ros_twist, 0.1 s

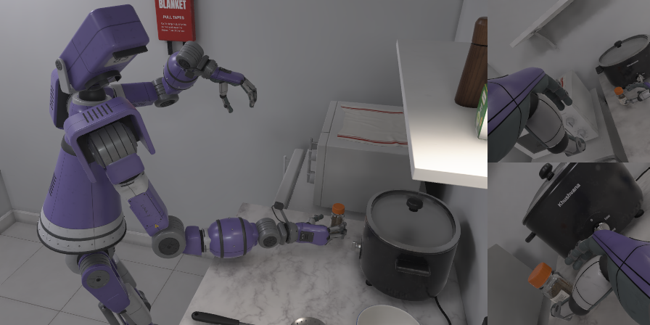R 605 -353 61, 92 35 -18, 35 -94 0, 65, tips 15 8 125, 24 88 126, 6 88 125, -10 40 65. L 452 -45 377, 25 -18 -95, -78 54 -31, 56, tips 15 -12 125, 21 -82 125, 4 -82 125, -12 -83 122. Camera -161 -1178 865, 42 77 -47, 88 -48 -1

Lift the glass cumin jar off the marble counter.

right_twist: {linear: {x: 0.066, y: 0.025, z: -0.010}, angular: {x: 0.00, y: 0.00, z: 0.00}}
right_gripper: {position: 0.061}
right_thumb: {thumb_x: 0.001, thumb_y: 0.028, thumb_z: 0.001}
right_index: {index_x: -0.002, index_y: -0.023, index_z: 0.000}
right_middle: {middle_x: 0.000, middle_y: -0.014, middle_z: 0.000}
right_ring: {ring_x: 0.000, ring_y: 0.000, ring_z: 0.000}
left_twist: {linear: {x: 0.000, y: 0.000, z: 0.000}, angular: {x: 0.00, y: 0.00, z: 0.00}}
left_gripper: {position: 0.056}
left_thumb: {thumb_x: 0.000, thumb_y: 0.000, thumb_z: 0.000}
left_index: {index_x: 0.000, index_y: 0.000, index_z: 0.000}
left_middle: {middle_x: 0.000, middle_y: 0.000, middle_z: 0.000}
left_ring: {ring_x: 0.000, ring_y: 0.000, ring_z: 0.000}
